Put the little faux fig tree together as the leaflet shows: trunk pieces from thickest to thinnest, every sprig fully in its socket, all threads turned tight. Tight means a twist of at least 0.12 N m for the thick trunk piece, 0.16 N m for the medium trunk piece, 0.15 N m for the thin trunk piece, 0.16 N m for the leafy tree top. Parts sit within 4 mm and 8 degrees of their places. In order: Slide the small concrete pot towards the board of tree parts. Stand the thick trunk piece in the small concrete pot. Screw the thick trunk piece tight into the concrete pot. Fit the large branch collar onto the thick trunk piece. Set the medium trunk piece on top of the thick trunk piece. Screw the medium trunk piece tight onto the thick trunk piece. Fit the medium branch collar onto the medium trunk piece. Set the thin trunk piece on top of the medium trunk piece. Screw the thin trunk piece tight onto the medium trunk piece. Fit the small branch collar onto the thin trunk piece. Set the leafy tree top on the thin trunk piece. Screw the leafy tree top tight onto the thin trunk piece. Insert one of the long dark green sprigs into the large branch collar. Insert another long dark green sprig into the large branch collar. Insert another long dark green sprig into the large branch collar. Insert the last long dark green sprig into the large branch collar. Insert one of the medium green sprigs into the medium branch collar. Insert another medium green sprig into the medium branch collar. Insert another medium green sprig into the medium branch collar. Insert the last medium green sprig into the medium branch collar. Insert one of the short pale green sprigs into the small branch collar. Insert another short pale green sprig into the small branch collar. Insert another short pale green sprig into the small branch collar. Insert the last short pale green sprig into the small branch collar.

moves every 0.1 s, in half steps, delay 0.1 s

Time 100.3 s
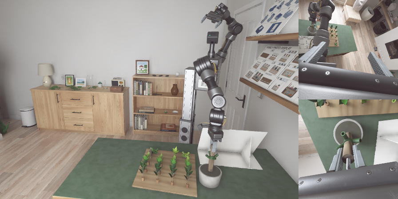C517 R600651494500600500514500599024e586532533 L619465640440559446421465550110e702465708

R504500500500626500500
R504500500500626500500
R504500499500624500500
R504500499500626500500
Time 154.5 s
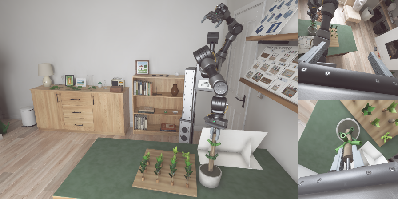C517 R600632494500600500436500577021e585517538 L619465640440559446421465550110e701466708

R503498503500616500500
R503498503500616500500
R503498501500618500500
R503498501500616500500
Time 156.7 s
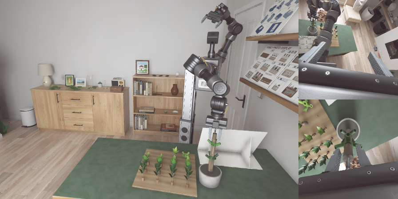C517 R600632494500600500591500458042e573530540 L619465640440559446421465550110e701465708

R500488500
R500474500
R501458502500498500500
R503448507500496500500
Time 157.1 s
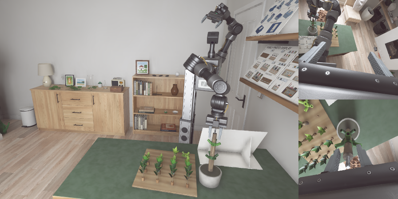C517 R600630494500600500591500458042e573529541 L619465640440559446421465550110e701465708

R506452532506484500500
R505472560513472501500
R489518579518460502500
R465562583518454502500
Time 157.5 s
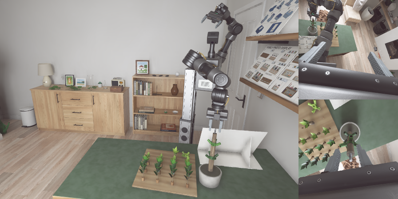C517 R601621500499600504595502468042e571523544 L619465641440559446421465550110e701465708

R446586578513454501500
R433590568509458501491
R428592563507460502500
R427590561503460501500
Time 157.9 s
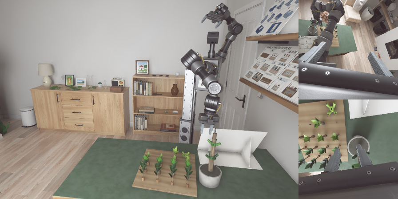C517 R591636516495599513600505500042e569525545 L619465640440559446421465550110e701465708

R433590561497462499500
R441590565495462498500
R454592571492464495500
R469594578491464493500
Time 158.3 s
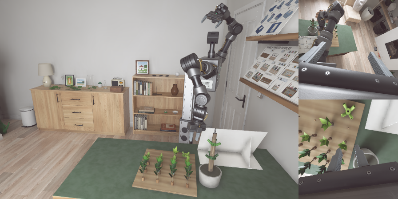C517 R577656529492599511596505527033e568530543 L619465641440559446421465550110e701465708

R493594577490468491500
R512594577490472491500
R523588562490480491500e552592461
R526582546493486492500e555594465
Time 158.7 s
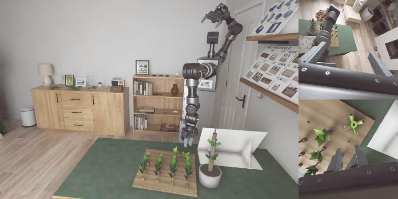C517 R574675544496600503587502549033e572543538 L619465641440559446421465550110e701465708

R517568528496492495500
R512550515499494498500
R504526505
hold
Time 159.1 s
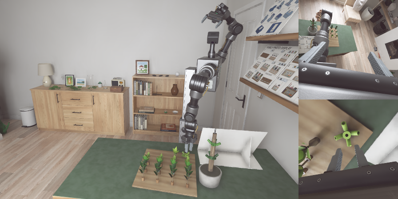C517 R578690551500600500583500555033e581559533 L620465640440559446421465550110e701465708

hold
hold
hold
R502524499
